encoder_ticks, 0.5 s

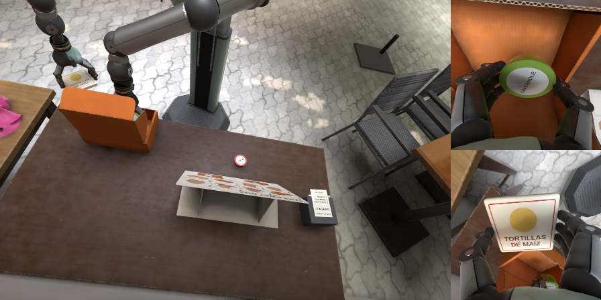R joints 108 50 -126 99 -65 5 -17, 547 -335 138, 6 -1 -100, -90 42 -6, 106, tips 0 -65 145, 23 58 147, 0 58 147, -23 58 146. L joints 99 -9 -124 66 -60 7 95, 620 -53 107, 23 5 -97, -27 96 -1, 82, tips 0 53 145, 23 -42 146, 0 -46 146, -23 -42 147. Torso joints 759. Base. Camera 999 395 883, -49 -4 -87, -36 92 16
3282,2614,616,3176,1312,2106,1850,106,0,-65,145,23,58,147,0,58,147,-23,58,146,3170,1941,637,2804,1362,2130,3124,82,0,53,145,23,-42,146,0,-46,146,-23,-42,147,759,0,0,2048

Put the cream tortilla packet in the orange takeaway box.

3285,2615,617,3179,1310,2106,1851,91,0,-54,147,23,53,147,0,53,147,-23,53,147,3039,1920,643,2631,1374,2088,3003,67,0,41,145,23,-37,146,0,-35,146,-23,-38,147,758,0,0,2048
